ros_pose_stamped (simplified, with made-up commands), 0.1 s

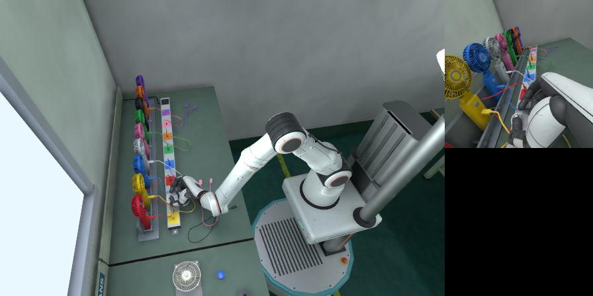R 705 -180 53, 77 -13 -63, -17 -99 0, 8, tips 25 46 155, 25 88 156, 9 62 100, -14 58 89, -31 55 83. Base. Camera 615 476 1137, -15 -62 -77, -97 25 -1
pose: {position: {x: 0.7045, y: -0.1797, z: 0.0531}, orientation: {x: 0.898, y: -0.077, z: 0.431, w: 0.037}}
gripper: {position: 0.0075}
thumb: {thumb_x: 0.0250, thumb_y: 0.0464, thumb_z: 0.1546}
index: {index_x: 0.0248, index_y: 0.0882, index_z: 0.1564}
middle: {middle_x: 0.0093, middle_y: 0.0622, middle_z: 0.0998}
ring: {ring_x: -0.0145, ring_y: 0.0585, ring_z: 0.0894}
little: {little_x: -0.0307, little_y: 0.0554, little_z: 0.0828}
base: {forward: 0.0000, left: 0.0000, turn_left: 0.000}

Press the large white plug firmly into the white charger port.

pose: {position: {x: 0.6991, y: -0.1778, z: 0.0543}, orientation: {x: 0.898, y: -0.076, z: 0.433, w: 0.038}}
gripper: {position: 0.0151}
thumb: {thumb_x: 0.0243, thumb_y: 0.0404, thumb_z: 0.1549}
index: {index_x: 0.0245, index_y: 0.0905, index_z: 0.1571}
middle: {middle_x: 0.0091, middle_y: 0.0621, middle_z: 0.1022}
ring: {ring_x: -0.0144, ring_y: 0.0583, ring_z: 0.0921}
little: {little_x: -0.0302, little_y: 0.0550, little_z: 0.0847}
base: {forward: 0.0001, left: -0.0002, turn_left: 0.000}
